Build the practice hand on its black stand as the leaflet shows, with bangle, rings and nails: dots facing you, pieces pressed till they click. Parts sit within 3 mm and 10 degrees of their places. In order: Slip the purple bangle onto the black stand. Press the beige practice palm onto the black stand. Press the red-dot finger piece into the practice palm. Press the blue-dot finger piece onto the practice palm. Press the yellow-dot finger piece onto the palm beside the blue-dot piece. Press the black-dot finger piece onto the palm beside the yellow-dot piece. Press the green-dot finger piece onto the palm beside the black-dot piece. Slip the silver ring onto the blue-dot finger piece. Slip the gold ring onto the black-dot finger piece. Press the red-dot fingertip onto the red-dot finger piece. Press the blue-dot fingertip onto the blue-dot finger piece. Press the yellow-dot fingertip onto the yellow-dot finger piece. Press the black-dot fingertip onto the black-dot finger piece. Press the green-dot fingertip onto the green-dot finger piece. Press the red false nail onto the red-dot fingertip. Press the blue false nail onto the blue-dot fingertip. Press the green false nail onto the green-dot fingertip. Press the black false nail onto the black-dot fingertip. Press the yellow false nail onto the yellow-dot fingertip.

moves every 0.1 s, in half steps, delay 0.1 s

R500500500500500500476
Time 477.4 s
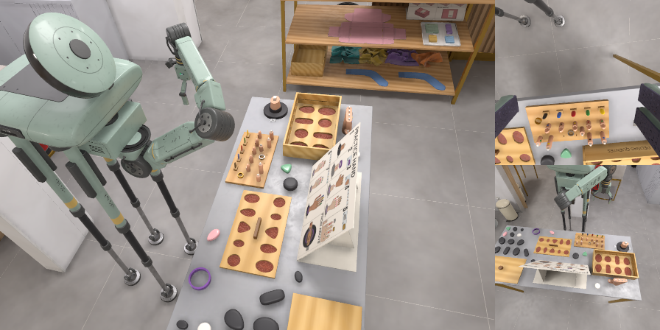C548 R421708529500600500536500593120e451679450

R511500489
R529502469
R549508445500508500500
R564518426500520500500
R569524416500528500500
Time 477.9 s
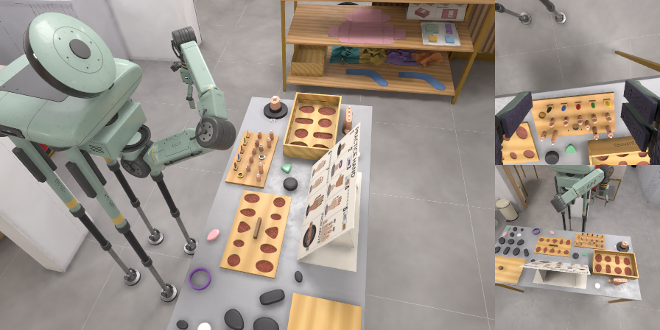C548 R427709524500600500537500593097e452683444

R569526412500532500500e467524395
R564526410498534500500e448510392
R560526408498536500500e447516400
R554526409498538500500e438508409
R550524411500538498500e428500414
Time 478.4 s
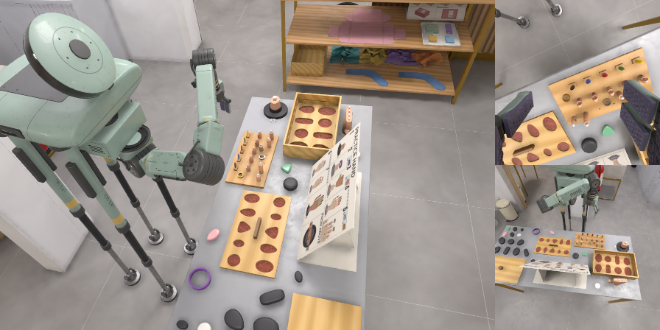C548 R445716499499600501565500576096e443690418

R542522412500538498500
R535522417498538500500
R533522417498540500500e437506443
R529520419498538498500e423488449
R521518420498536498500e426492454
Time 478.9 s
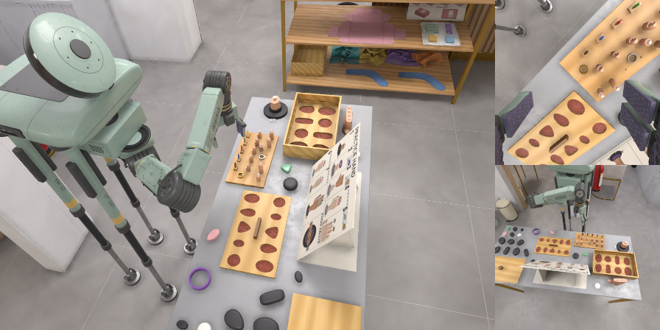C548 R455722476500600500587500549096e427693398

R519520420500538500500e436510457
R515520420500538500500e442518461
R511518421500538500500e443516465
R507518421498538500500
R505518423498538500500e437506473
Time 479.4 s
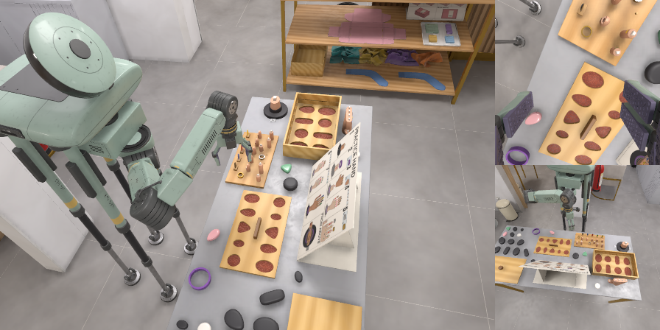C548 R459727456500600501598500518096e410695387

R501520422498538500500e420486479
R495520420500538498500e416484483
R491518420500538498500
R489520419500538500500
R485520415498538500500
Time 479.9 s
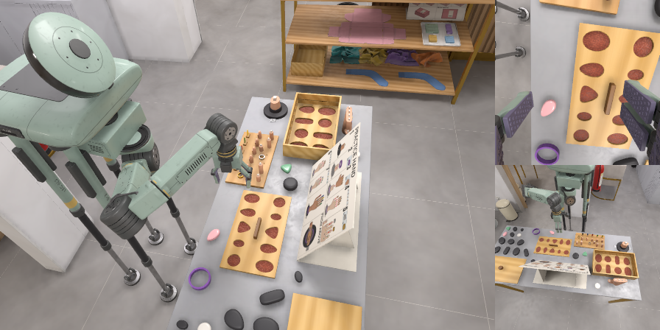C548 R459732437500600501599500487096e391694382

R480520413498538500500
R474520414500538500500
R470522412500536500500
R464524409498536500500e422510501
R460524405498538500500e415484513
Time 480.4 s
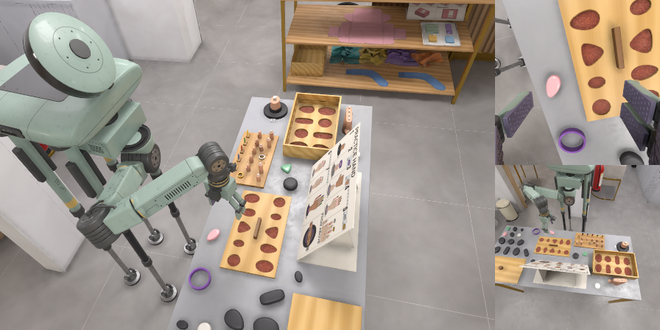C548 R452738412500600501587500451096e373699379

R453524404498538500500e413488516
R447526400500534500500e421506513
R443528403500530500500
R439528405500528500500
R443534419498518500500
